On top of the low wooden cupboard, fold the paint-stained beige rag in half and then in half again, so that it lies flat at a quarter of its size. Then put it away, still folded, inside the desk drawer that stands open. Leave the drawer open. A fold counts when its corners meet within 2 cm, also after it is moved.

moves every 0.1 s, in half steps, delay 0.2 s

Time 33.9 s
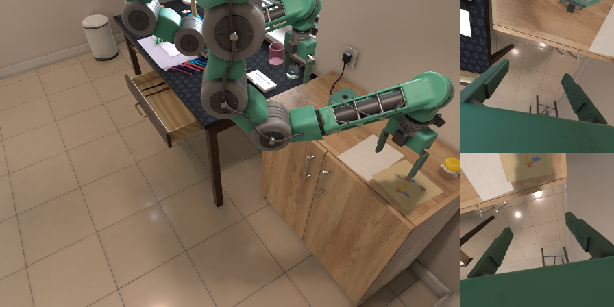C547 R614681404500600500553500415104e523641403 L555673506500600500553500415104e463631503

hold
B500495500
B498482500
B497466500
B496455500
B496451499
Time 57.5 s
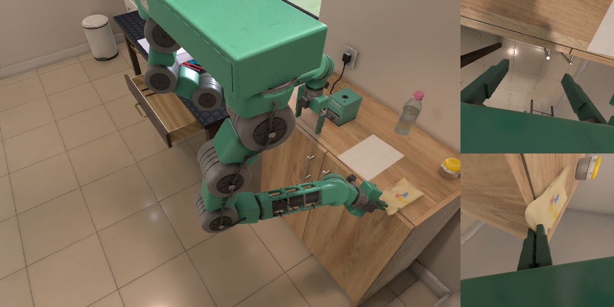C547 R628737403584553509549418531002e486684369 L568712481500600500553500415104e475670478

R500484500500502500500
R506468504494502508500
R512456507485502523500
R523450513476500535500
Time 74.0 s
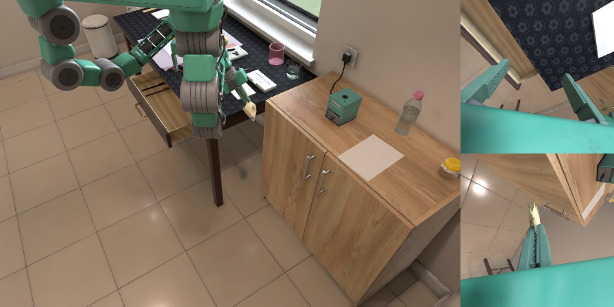C547 R510723528555576465582442504002e476684453 L438712575500600500598500478104e379670508

B497554573
B498550568
B499546563
B499544558
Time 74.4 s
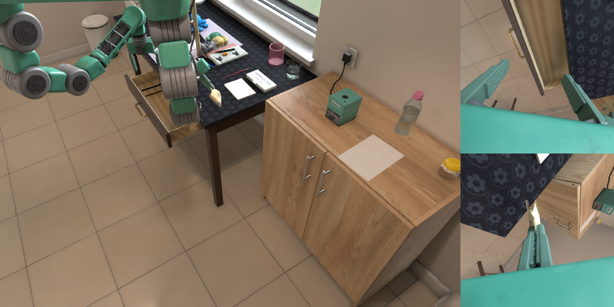C547 R471723551562576479578442523002e455684471 L390712581500600500600500501104e348670502

B499539552
B499534546
B499529539
B500523531
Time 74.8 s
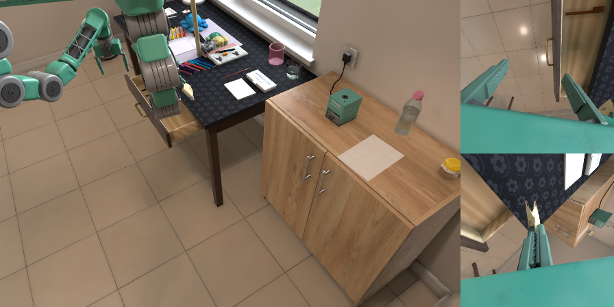C547 R439723562564576490573442536002e436684481 L354712578500600500598500519104e325670492

B500518524
B500512517
B500507509
hold
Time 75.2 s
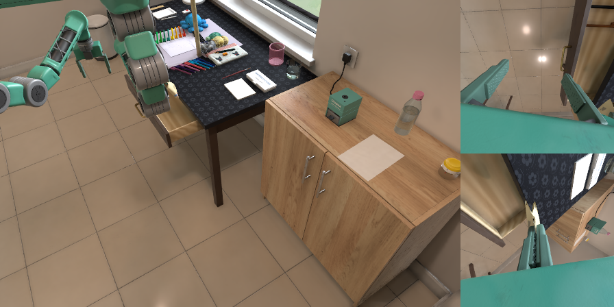C547 R422723566565576496570442542002e425684485 L336712573500600500596500527104e313670484

hold
hold
L500500500
hold
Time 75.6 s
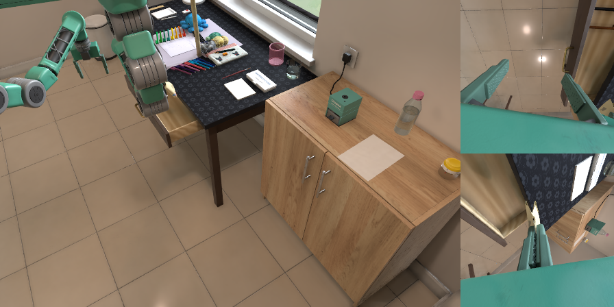C547 R420723566565576496569442543002e423684485 L334712573500600500596500528104e312670483

hold
hold
R500514500
R498532500498500502500
R498558500e500512498
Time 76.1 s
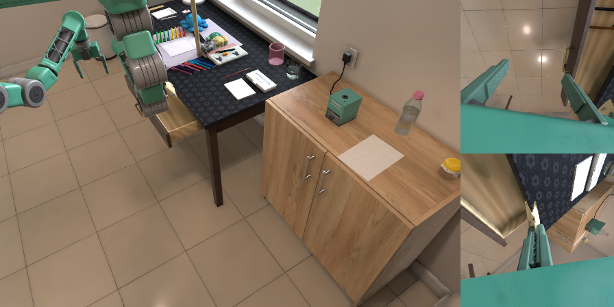C547 R420723566565576496569442543002e423684485 L334712573500600500596500528104e312670483

R496578500498500504500e500510498
R498592500498498504500
R500592502498498504500
R502588504
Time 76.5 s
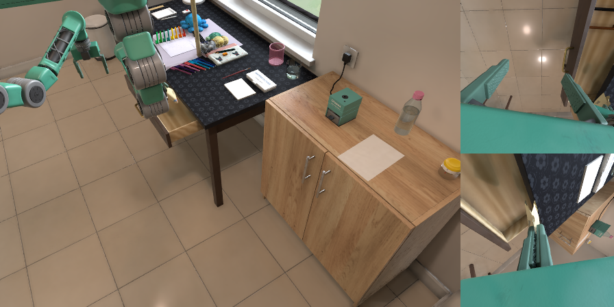C547 R420734566564576495570444544002e423686485 L334712573500600500596500528104e312670483

R502582504
R502562502
R502540502
R502520502
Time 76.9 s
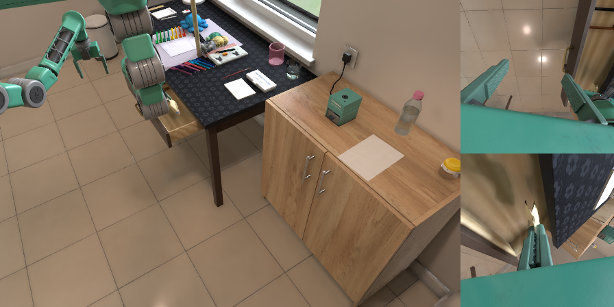C547 R420752567563577495571445545002e422689486 L334712573500600500596500528104e312670483

hold
hold
hold
R508504504502500498500
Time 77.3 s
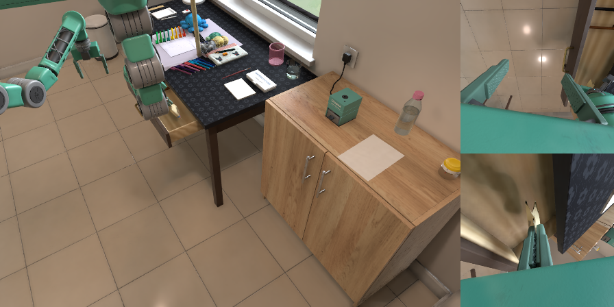C547 R421757567563578495571445545002e422689487 L334712573500600500596500528104e312670483

R517510509506500494500
R529518516507500488500
R535526522509500483500
R531534520507500490500
R517544511502500500500
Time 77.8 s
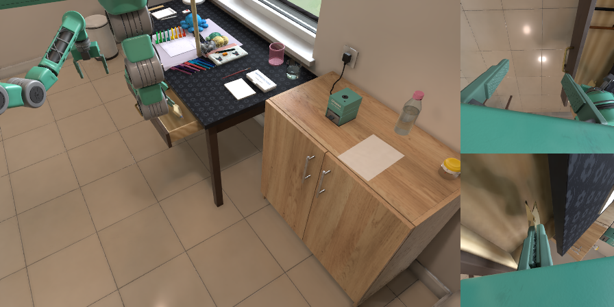C547 R424759569566575497568441543002e421689488 L334712573500600500596500528104e312670483

R496548496493500514500
R477550485483498525500
R469544484480498533500
R473538484480500535500
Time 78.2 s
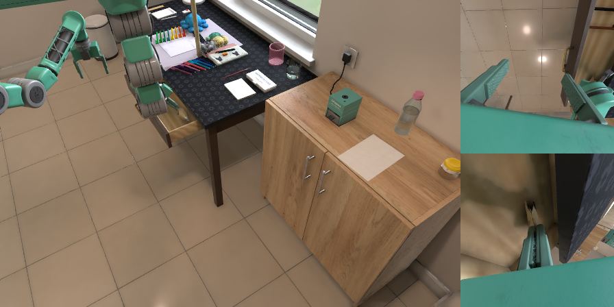C547 R427768571567574497568440542002e420690490 L334712573500600500596500528104e312670483

R477530485482500531500
R481524487484500527500
R487518491487500521500
R492510496493500512500
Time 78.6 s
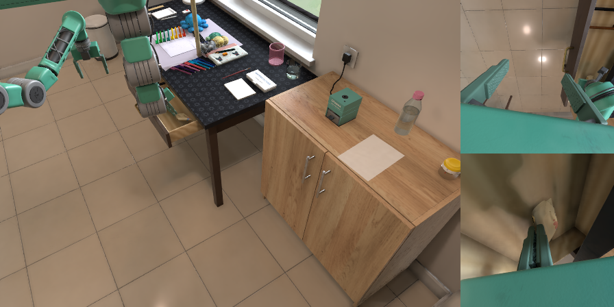C547 R422776568549586487579463549002e419690491 L334712573500600500596500528104e312670483

R496504498496500506500
hold
R500500500
hold
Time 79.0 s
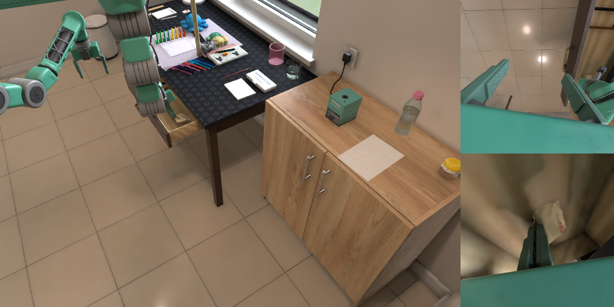C547 R420778566540590481582474551002e419690492 L334712573500600500596500528104e312670483

hold
R500500500500500500540
R500500500500500500540
R500500500500500500540
R500498500500500500540
R500498500500500500540
R500500500500500500540
hold
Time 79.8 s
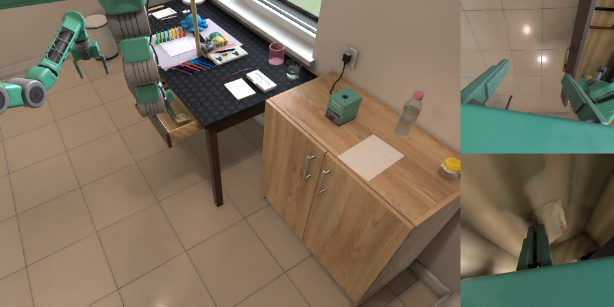C547 R420778567540590481582474551006e419690492 L334712573500600500596500528104e312670483

hold
hold
hold
hold
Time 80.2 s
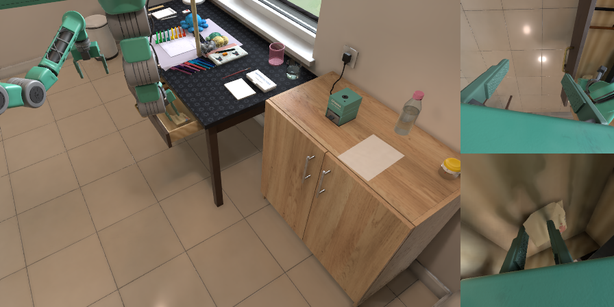C547 R420778567540590481582474551040e419690492 L334712573500600500596500528104e312670483

hold
R500500498
R500498498
R500494498
R500490500
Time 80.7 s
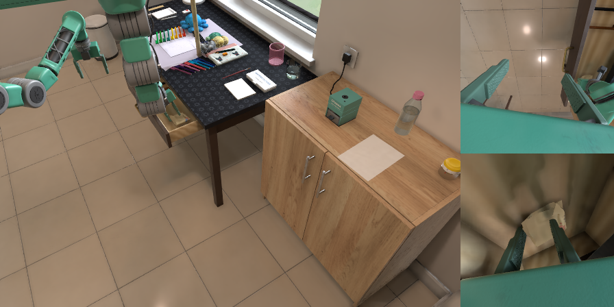C547 R420778567540590481582474551045e419690492 L334712573500600500596500528104e312670483

R498482502
R496470500498500500500
R492452498498500502500
R488432499496500504500
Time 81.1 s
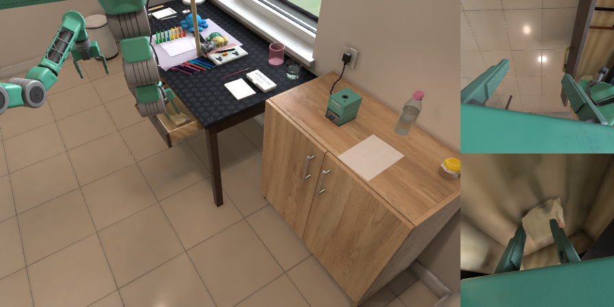C547 R420775566540590481582474551046e419690492 L334712573500600500596500528104e312670483

R484420503
R482416507
R481416509500500498500
R479416511502500496500
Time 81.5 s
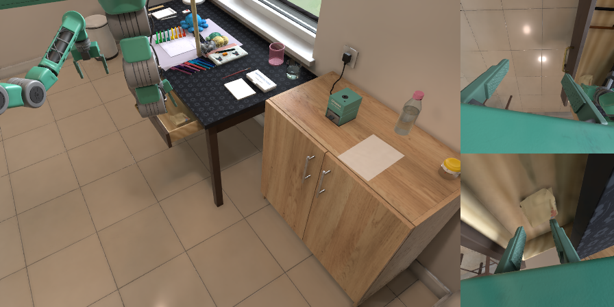C547 R417761567538590480582477552046e420689490 L334712573500600500596500528104e312670483

R479422513
R481428513
R486446509500500498500
R490462507
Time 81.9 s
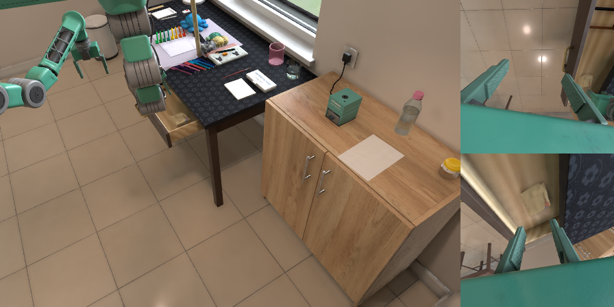C547 R413745569539590481582475552046e419687491 L334712573500600500596500528104e312670483

R496480502
hold
hold
R500500500
